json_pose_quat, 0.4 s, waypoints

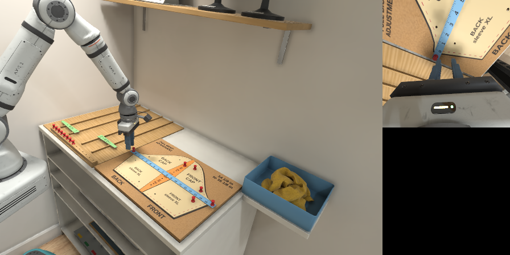R 445 -251 74, 0 -3 -100, -98 -18 0, 25. Base. Camera -355 -787 665, 85 28 -45, 36 -93 10
{"arm": {"position": [0.445, -0.251, 0.074], "rotation": [0.012, 0.767, -0.641, 0.012], "gripper": 0.025}, "base": [0.000, 0.000, 0.000]}

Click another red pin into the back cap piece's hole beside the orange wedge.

{"arm": {"position": [0.413, -0.096, 0.074], "rotation": [0.004, 0.767, -0.641, 0.006]}}
